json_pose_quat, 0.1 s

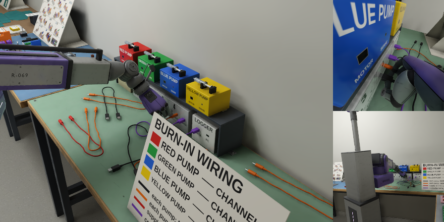R 693 237 849, 38 25 -89, 41 -91 -8, 0, tips 18 35 104, 19 60 104, 7 33 71, -8 29 65, -17 31 57. Base. Camera 483 -861 1530, 16 84 -51, 98 -20 -1
{"arm": {"position": [0.693, 0.237, 0.849], "rotation": [0.089, -0.952, -0.197, -0.219], "gripper": 0.000, "thumb": [0.018, 0.035, 0.104], "index": [0.019, 0.060, 0.104], "middle": [0.007, 0.033, 0.071], "ring": [-0.008, 0.029, 0.065], "little": [-0.017, 0.031, 0.057]}, "base": [0.000, 0.000, 0.000]}

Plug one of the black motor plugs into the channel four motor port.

{"arm": {"position": [0.698, 0.241, 0.850], "rotation": [0.093, -0.949, -0.196, -0.227], "thumb": [0.022, 0.064, 0.081], "index": [0.026, 0.033, 0.080], "middle": [0.007, 0.033, 0.070], "ring": [-0.008, 0.029, 0.063], "little": [-0.017, 0.031, 0.058]}}
